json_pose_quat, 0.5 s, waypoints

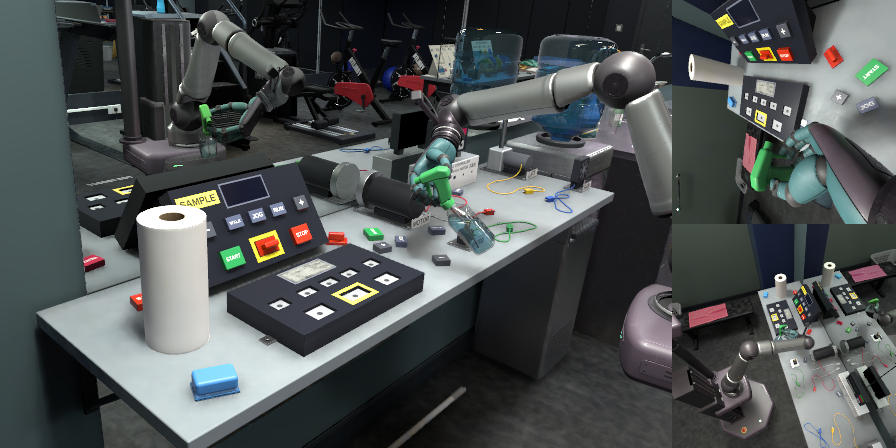R 525 142 181, -62 78 -10, 53 32 -79, 35, tips 14 23 124, 21 73 126, 4 73 125, -12 66 122, -28 68 109. Base. Camera 126 1178 514, 48 -80 -36, -85 -53 5
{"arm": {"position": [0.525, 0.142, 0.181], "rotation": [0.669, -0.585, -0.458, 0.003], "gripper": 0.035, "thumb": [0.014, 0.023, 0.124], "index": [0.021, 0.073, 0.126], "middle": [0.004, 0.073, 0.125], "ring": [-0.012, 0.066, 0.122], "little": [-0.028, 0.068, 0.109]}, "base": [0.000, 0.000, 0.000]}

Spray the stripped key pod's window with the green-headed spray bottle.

{"arm": {"position": [0.558, 0.229, 0.140], "rotation": [0.654, -0.539, -0.501, 0.177], "gripper": 0.021, "thumb": [0.018, 0.030, 0.123], "index": [0.020, 0.069, 0.125], "middle": [0.004, 0.070, 0.125], "little": [-0.027, 0.068, 0.109]}}
